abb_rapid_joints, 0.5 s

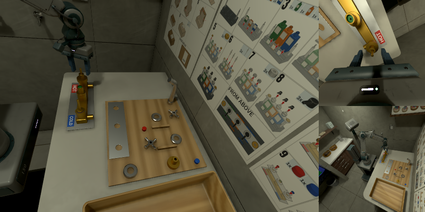R joints -95 18 -62 117 20 55 139, 359 275 990, 0 1 -100, -90 44 0, 55. Torso joints 478. Base. Camera 447 -379 1432, 33 63 -70, 94 -28 19
MoveAbsJ [-95.4,18.4,-61.9,117.4,20.3,55.0,139.0], vmax, fine, tool0;
g_MoveTo 55.2;
Set_torso [478.2];
Set_base [0.0,0.0,0.0];

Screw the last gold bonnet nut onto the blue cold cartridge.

MoveAbsJ [-84.1,11.9,-62.2,113.0,12.3,61.9,112.5], vmax, fine, tool0;
Set_base [0.1,0.0,0.0];
